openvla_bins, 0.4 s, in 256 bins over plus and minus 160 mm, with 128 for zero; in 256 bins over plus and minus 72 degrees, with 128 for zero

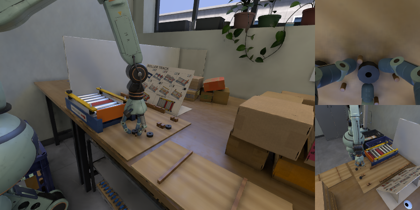R -98 111 644, -7 94 33, -73 -28 63, 35, tips 0 -25 146, 22 13 146, -22 13 146. Base. Camera 1108, 6 -94 -34

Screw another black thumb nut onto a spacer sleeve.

128 128 128 128 128 128 41 128 133 129 125 126 129 131 126 129 128 128 128
